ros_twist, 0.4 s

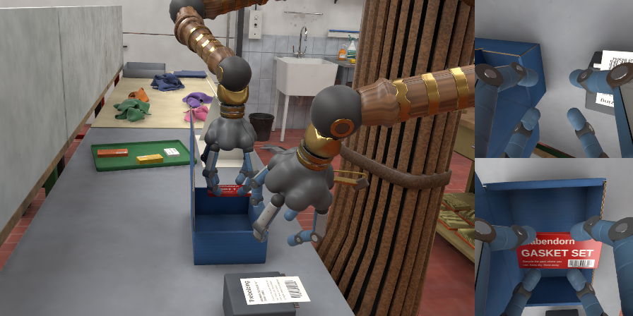R 521 91 131, -1 0 -100, -43 90 0, 70, tips 0 -45 177, 46 -3 177, -3 44 177, -44 3 177. L 544 379 166, 3 -45 -89, -43 80 -42, 64, tips 0 42 179, 42 0 179, 0 -42 178, -42 0 179. Base. Camera 951 1028 558, -41 -85 -33, -91 42 6

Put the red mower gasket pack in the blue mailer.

right_twist: {linear: {x: 0.064, y: 0.121, z: -0.118}, angular: {x: -0.01, y: 0.01, z: 0.09}}
right_gripper: {position: 0.055}
right_thumb: {thumb_x: 0.000, thumb_y: 0.000, thumb_z: 0.000}
right_index: {index_x: 0.000, index_y: 0.000, index_z: 0.000}
right_middle: {middle_x: 0.000, middle_y: 0.000, middle_z: 0.000}
right_ring: {ring_x: 0.000, ring_y: 0.000, ring_z: 0.000}
left_twist: {linear: {x: 0.000, y: 0.000, z: 0.000}, angular: {x: 0.00, y: 0.00, z: 0.00}}
left_gripper: {position: 0.064}
left_thumb: {thumb_x: 0.000, thumb_y: 0.000, thumb_z: 0.000}
left_index: {index_x: 0.000, index_y: 0.000, index_z: 0.000}
left_middle: {middle_x: 0.000, middle_y: 0.000, middle_z: 0.000}
left_ring: {ring_x: 0.000, ring_y: 0.000, ring_z: 0.000}
cmd_vel: {linear: {x: 0.000, y: 0.000}, angular: {z: 0.000}}
